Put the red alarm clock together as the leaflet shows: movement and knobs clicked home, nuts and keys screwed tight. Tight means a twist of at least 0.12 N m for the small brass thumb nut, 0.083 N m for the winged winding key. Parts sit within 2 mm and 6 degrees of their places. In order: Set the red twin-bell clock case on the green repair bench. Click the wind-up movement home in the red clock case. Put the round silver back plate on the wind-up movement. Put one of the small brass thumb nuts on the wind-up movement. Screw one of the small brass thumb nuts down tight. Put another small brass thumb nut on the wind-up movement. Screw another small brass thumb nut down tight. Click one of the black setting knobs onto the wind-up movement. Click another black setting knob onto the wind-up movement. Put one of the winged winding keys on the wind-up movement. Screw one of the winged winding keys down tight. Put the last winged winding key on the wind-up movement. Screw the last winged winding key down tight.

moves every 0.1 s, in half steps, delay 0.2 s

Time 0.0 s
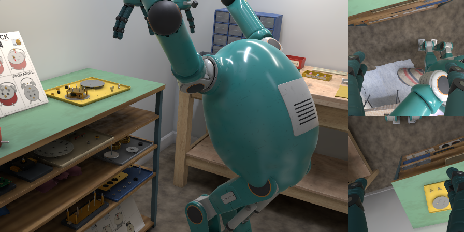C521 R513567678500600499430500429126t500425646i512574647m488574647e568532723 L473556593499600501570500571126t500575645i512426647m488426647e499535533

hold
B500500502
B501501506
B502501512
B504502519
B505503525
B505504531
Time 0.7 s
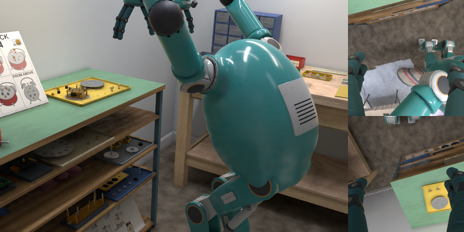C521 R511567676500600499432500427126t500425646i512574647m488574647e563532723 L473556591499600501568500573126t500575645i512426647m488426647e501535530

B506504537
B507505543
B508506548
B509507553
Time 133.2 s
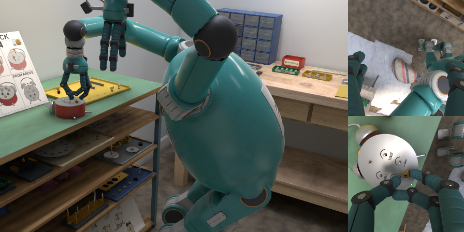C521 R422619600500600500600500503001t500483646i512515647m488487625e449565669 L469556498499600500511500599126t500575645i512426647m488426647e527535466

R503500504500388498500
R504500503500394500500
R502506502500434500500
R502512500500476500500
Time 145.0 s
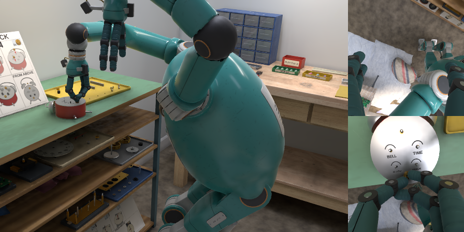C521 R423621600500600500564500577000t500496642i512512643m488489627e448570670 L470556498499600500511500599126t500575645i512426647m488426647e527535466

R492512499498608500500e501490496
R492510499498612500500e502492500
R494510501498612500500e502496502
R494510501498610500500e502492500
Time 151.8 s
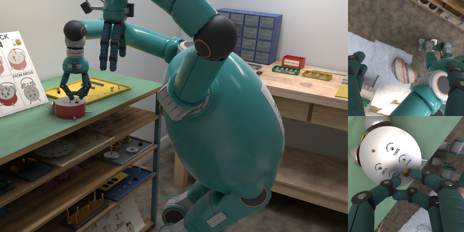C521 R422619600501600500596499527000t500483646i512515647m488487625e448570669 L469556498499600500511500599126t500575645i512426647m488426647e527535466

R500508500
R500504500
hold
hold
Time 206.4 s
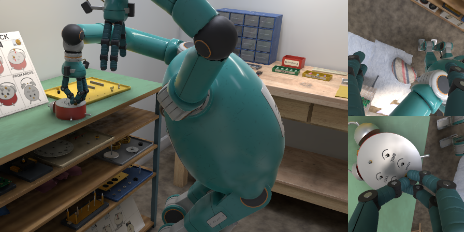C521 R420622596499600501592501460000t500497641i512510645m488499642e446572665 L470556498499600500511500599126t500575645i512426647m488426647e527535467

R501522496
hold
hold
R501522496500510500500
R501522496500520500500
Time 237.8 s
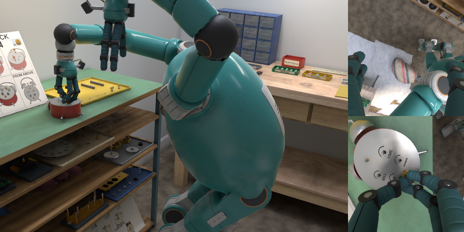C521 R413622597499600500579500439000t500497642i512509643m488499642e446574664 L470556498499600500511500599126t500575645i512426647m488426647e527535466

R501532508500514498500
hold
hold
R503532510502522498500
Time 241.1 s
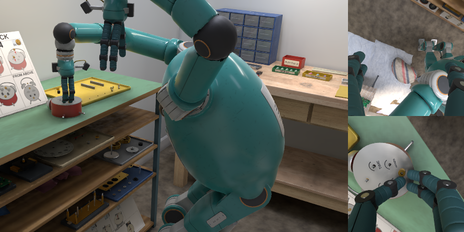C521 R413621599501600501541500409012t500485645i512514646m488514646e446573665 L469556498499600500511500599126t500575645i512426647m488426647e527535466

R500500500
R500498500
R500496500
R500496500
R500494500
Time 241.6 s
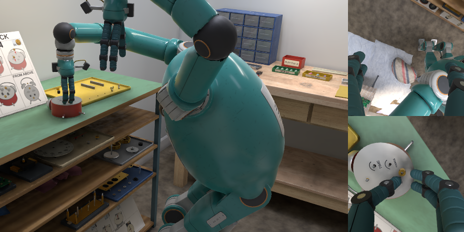C521 R413621599501600501541500409014t500484645i512515647m488515647e446572665 L469556498499600500511500599126t500575645i512426647m488426647e527535466

R500492500
R500492500
hold
R500498500
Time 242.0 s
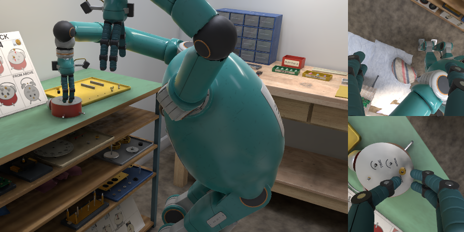C521 R413619599501600501541500409014t500484645i512515647m488515647e446572664 L469556498499600500511500599126t500575645i512426647m488426647e527535466

hold
hold
R502500498500466500500e502498502
R504500497500430500500
R506500497500416500500
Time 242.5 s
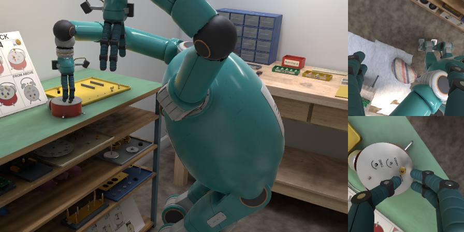C521 R413619599501600501549500413014t500484645i512515647m488515647e446571664 L469556498499600500511500599126t500575645i512426647m488426647e527535466

R506500499500418500500e500504502
R504500499500416500500
R504500499500416500500
R506500497500416500500
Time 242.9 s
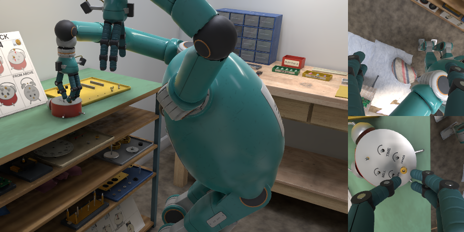C521 R415619598500600500594500466014t500484645i512515647m488515647e446572665 L470556498499600500511500599126t500575645i512426647m488426647e527535466

R506500499500422500500e501500504
R504500499500452500500
R500500500500484500500
R500500500500498500500
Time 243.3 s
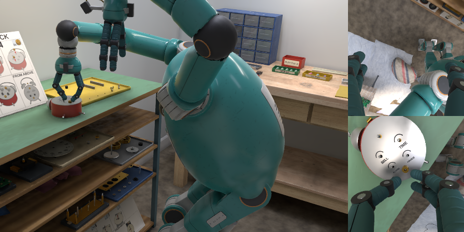C521 R416619598500600500600500510014t500484645i512515647m488515647e446573665 L470556498499600500511500599126t500575645i512426647m488426647e527535466

hold
R500500502
R497502508500500500500
R496504514
R498510512
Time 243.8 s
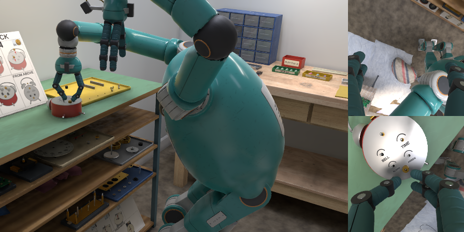C521 R415619599500600500599500510014t500484645i512515647m488515647e446573665 L470556498499600500511500599126t500575645i512426647m488426647e527535466

R499514504
R500514500
R500512500
hold
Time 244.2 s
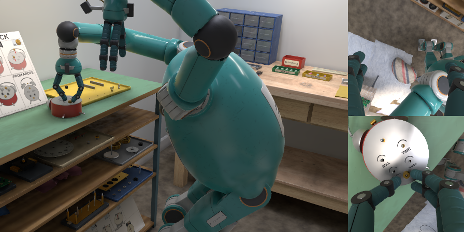C521 R415621600500600500599500510014t500484645i512515647m488515647e447575667 L469556498499600500511500599126t500575645i512426647m488426647e527535466

R500502500
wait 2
Rt500504500i500495500m500495500
hold
Rt500504500i500495500
Rt500504500i500498500m500495500
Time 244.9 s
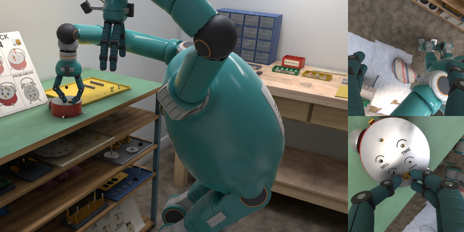C521 R415622600500600500599500510009t500486645i512513647m488513647e447575667 L470556498499600500511500599126t500575645i512426647m488426647e527535466

Rt500504500i500500499m500495500
Rt500499500m500495500
Rt500501500i500499500m500498500
R500502500500498500500t500504499i500495499m500498499
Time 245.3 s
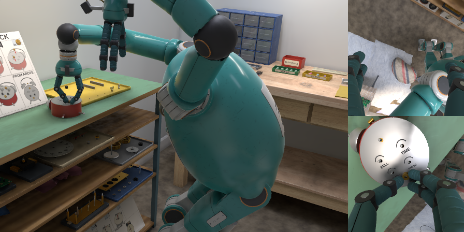C521 R415622600500600500599500510004t500489646i512512647m488508647e447575667 L470556498499600500511500599126t500575645i512426647m488426647e527535466

Rt500509497i500492498m500497498
Rt500511495i500490496m500494496
Rm500495497
Ri500490496m500496498
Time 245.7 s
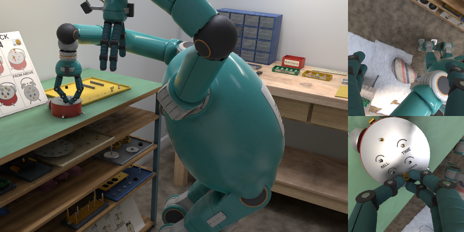C521 R415622600500600500599500511000t500491645i512512647m488504645e447575667 L469556498499600500511500599126t500575645i512426647m488426647e527535466

Rt500508497
Rt500506498i500490497m500499500
Rt500502500i500493498m500502502
R500504500
R500510500
hold
R500510500i500494498
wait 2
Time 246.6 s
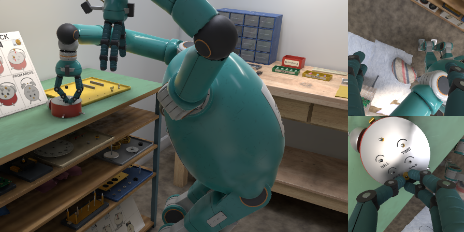C521 R415622600500600500599500511000t500490645i512511646m488504645e447575667 L470556498499600500511500599126t500575645i512426647m488426647e527535466

R500512500t500504498
R500514500
R500516502
R500518502
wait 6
R498518500500514500500
R498518502500528500500
R498518502500534498500
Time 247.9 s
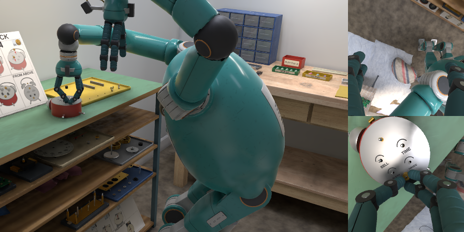C521 R415622600499600500600501507000t500490644i512511646m488504645e447575667 L470556498499600500511500599126t500575645i512426647m488426647e527535466

R498518502500532498500
R498518500500520498500
hold
hold
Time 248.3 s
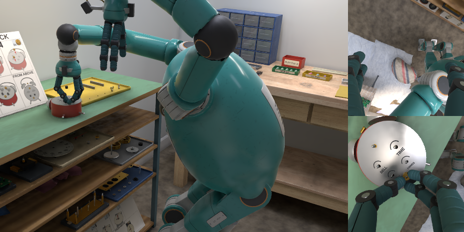C521 R415622600500600500599500486000t500491644i512511646m488504645e446575666 L470556498499600500511500599126t500575645i512426647m488426647e527535466

Rt500507498i500490496
Rt500518490i500482491
hold
R500516502i500482491
Rt500514493
Rt500513493
hold
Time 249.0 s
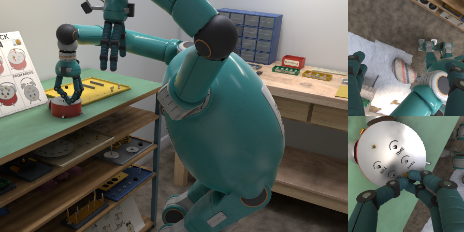C521 R415622600499600500599501486000t500496641i512511645m488504646e446575666 L470556498499600500511500599126t500575645i512426647m488426647e527535466

hold
hold
R500520502500518500500
R500522502500532500500
R500522502500524498500
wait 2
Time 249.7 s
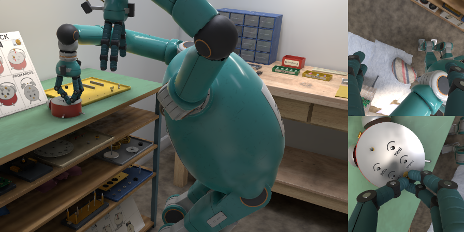C521 R415622600499600500596501472000t500496641i512511645m488504645e446575667 L470556498499600500511500599126t500575645i512426647m488426647e527535466

R499522504500518498500e500504502
R499522504500534498500e500504502
R499522504500526498500e500504502
Re500506502
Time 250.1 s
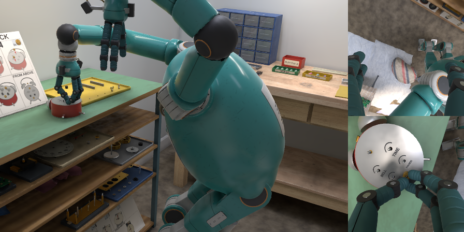C521 R414622600498600499592501460000t500496641i512511645m488504645e447575667 L470556498499600500511500599126t500575645i512426647m488426647e527535466

hold
hold
R499522504503518496500
R499522504503532496500
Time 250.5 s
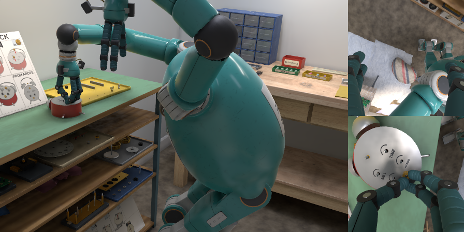C521 R414622600498600499590501457000t500496641i512511645m488504645e447574667 L470556498499600500511500599126t500575645i512426647m488426647e527535466

R501522504500524498500
R501522504500510498500
hold
hold
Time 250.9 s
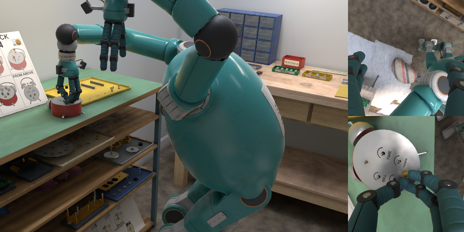C521 R414622600499600499582501443000t500496641i512511645m488504645e447574667 L470556498499600500511500599126t500575645i512426647m488426647e527535466

R501512504i500483491
R501504504
R501500504
R501498504
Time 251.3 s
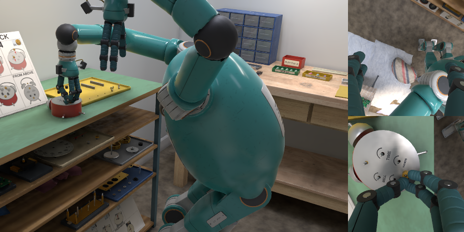C521 R414622600499600500582500443000t500496641i512509643m488505646e447574667 L469556498499600500511500599126t500575645i512426647m488426647e527535466

R501498504
hold
hold
hold
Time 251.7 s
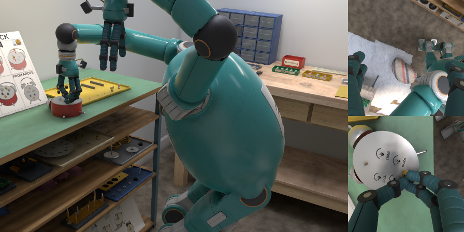C521 R414622600500600500582500443000t500496642i512509643m488505646e447574667 L469556498499600500511500599126t500575645i512426647m488426647e527535466

Rt500507497i500492497
R500498500t500501500i500499500m500499500
Rt500498500i500502500m500502500
Rt500497500i500503500m500503500
Rt500496500i500503500m500503500
Rt500494502i500504502m500508501
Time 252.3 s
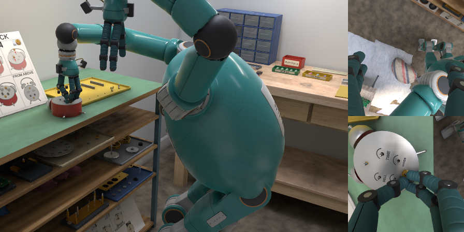C521 R414621600500600500582500443000t500495642i512510643m488506646e447574667 L469556498499600500511500599126t500575645i512426647m488426647e527535466

Rt500493503i500503503
Rt500493503
R500500500i500501502m500503500
R500498500t500497501i500501501m500502500
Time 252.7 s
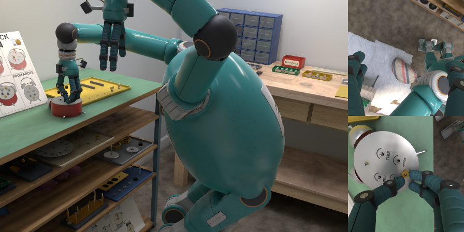C521 R414621600500600500582500443009t500487645i512514645m488513647e447574667 L469556498499600500511500599126t500575645i512426647m488426647e527535466

R500494500t500497501
R500492500
R500490500
R500490500
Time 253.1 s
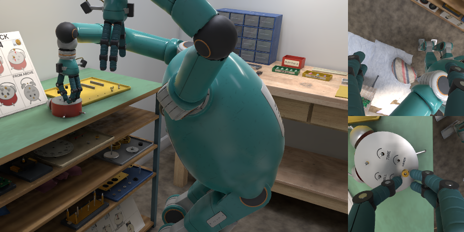C521 R414620600500600500582500443013t500484646i512514646m488515647e447573667 L469556498499600500511500599126t500575645i512426647m488426647e527535466

R500492500
hold
hold
hold
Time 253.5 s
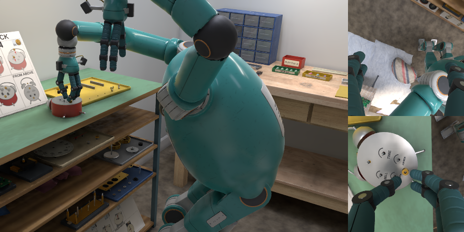C521 R414619600500600500582500443013t500484646i512514646m488515647e447572667 L469556498499600500511500599126t500575645i512426647m488426647e527535466

R500502498500472500500
R503500496500442500500
R505500495500430500500
R504500497502430500500e499498496
R504500497502430498500
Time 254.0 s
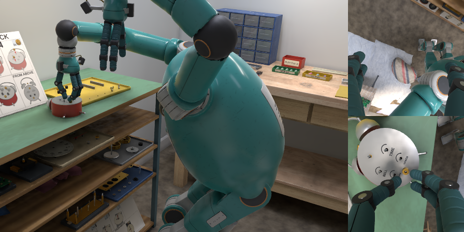C521 R415619600500600500597500474013t500484646i512514646m488515647e447574666 L469556498499600500511500599126t500575645i512426647m488426647e527535466

R504500497500434498500
R503500496500460500500
hold
R500500498500498500500
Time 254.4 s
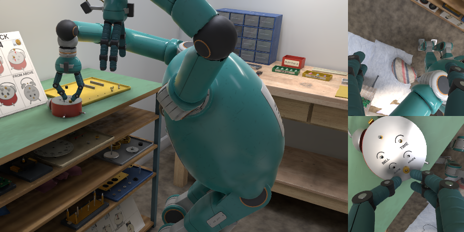C521 R416619599500600500599500517013t500484646i512514646m488515647e446574665 L469556498499600500511500599126t500575645i512426647m488426647e527535466

hold
hold
R499502508500504500500
R496504514500508500500
R496510512
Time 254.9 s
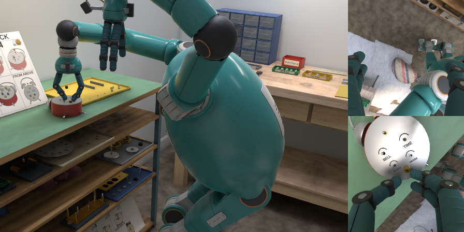C521 R416619599500600500598500517013t500484646i512514646m488515647e446574666 L469556498499600500511500599126t500575645i512426647m488426647e527535466

R499514504
R500514500
R500510500
hold
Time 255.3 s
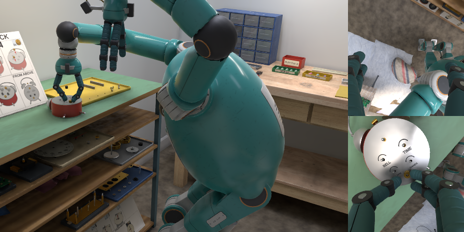C521 R415621601500600500599500514013t500484646i512514646m488515647e447576667 L469556498499600500511500599126t500575645i512426647m488426647e527535466

hold
Rt500505500i500496500m500495500
hold
Rt500506500i500501500m500495500
Rt500506500i500501500m500494500
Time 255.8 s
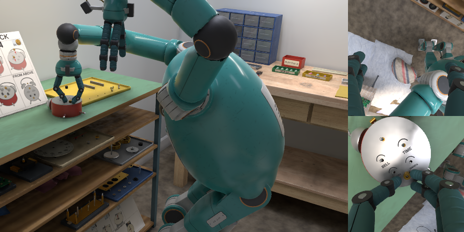C521 R415622601500600500599500514009t500487646i512514647m488512647e447576667 L470556498499600500511500599126t500575645i512426647m488426647e527535466

Rt500505500m500495500
Rt500503500m500494500
Rt500512494i500489496m500491496
Rt500524485i500479491m500483490
